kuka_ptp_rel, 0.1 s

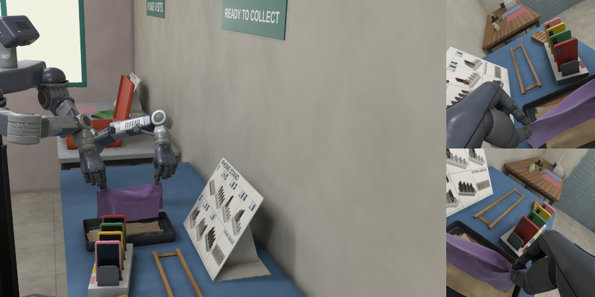R joints 31 94 -100 113 58 -100 139, 458 -145 192, 14 11 -98, 60 -80 0, 0, tips 16 35 125, 20 50 125, 6 45 63, -10 43 56, -22 42 51. L joints -29 67 40 50 -3 -91 -47, 619 -31 190, -15 -10 -98, -59 80 1, 0, tips 15 -30 125, 18 -44 123, 7 -45 62, -10 -43 56, -22 -42 51. Torso joints 604. Base. Camera 1176 -1644 820, -19 94 -28, 98 21 4

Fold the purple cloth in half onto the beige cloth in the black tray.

R: PTP_REL {A1 1.47, A2 -0.04, A3 0.10, A4 0.25, A5 -0.01, A6 0.26, A7 -0.38}
L: PTP_REL {A1 0.20, A2 1.46, A3 -0.34, A4 -3.37, A5 -0.25, A6 1.41, A7 0.20}
SET_torso({t1 -0.8})
